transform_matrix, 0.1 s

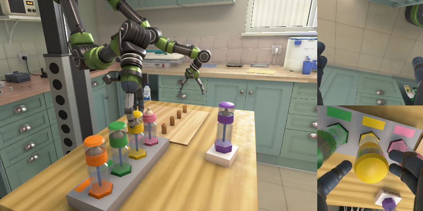R 522 -552 1025, 0 4 -100, -16 99 4, 55, tips 0 -37 145, 12 36 146, -12 36 146. L 601 220 896, 0 0 -100, -100 0 0, 126, tips 0 75 145, 12 -74 147, -12 -74 147. Base. Camera 748 -1087 1262, -26 91 -33, 96 26 -2
right matrix: -0.987 -0.159 -0.004 0.522 -0.159 0.987 0.037 -0.552 -0.002 0.037 -0.999 1.025; gripper: 0.055; thumb: 0.000 -0.037 0.145; index: 0.012 0.036 0.146; middle: -0.012 0.036 0.146
left matrix: 0.000 -1.000 -0.003 0.601 -1.000 0.000 0.001 0.220 -0.001 0.003 -1.000 0.896; gripper: 0.126; thumb: 0.000 0.075 0.145; index: 0.012 -0.074 0.147; middle: -0.012 -0.074 0.147
base: 0.000 0.000 0.000

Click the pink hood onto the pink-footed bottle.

right matrix: -0.987 -0.159 -0.003 0.522 -0.159 0.987 0.037 -0.552 -0.002 0.037 -0.999 1.027
left matrix: 0.000 -1.000 -0.004 0.601 -1.000 0.000 0.001 0.220 -0.001 0.004 -1.000 0.896
